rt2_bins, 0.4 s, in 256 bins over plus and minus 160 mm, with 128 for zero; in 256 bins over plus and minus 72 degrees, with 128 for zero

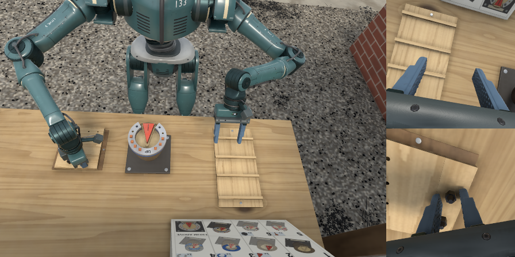R 528 -275 36, 0 0 -100, 87 49 0, 28. L 504 236 189, 52 0 -86, 1 -100 1, 70. Base. Camera 896 26 913, -51 11 -85, 3 99 11

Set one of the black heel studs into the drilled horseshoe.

0 128 128 128 128 128 128 255 128 128 128 128 128 128 92 128 128 128
